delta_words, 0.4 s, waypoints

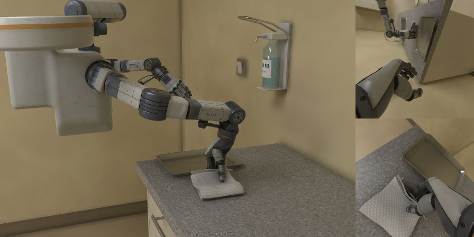R 122 508 1161, 8 92 -38, -45 37 81, 20, tips 16 20 127, 21 57 125, 4 54 124, -10 39 105, -28 84 110. L 21 362 1644, 66 74 12, -18 0 98, 41, tips 15 -19 124, 21 -75 125, 4 -75 126, -12 -75 122, -27 -77 109. Camera 532, 0 26 97, 100 1 0

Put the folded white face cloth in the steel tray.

R up 1 away 1 tipaway 0 close 17t502527495i499492497m500497499r500498499l500500500 L right 0 close 1t500501500i500499500m500499500r500499500l500500500
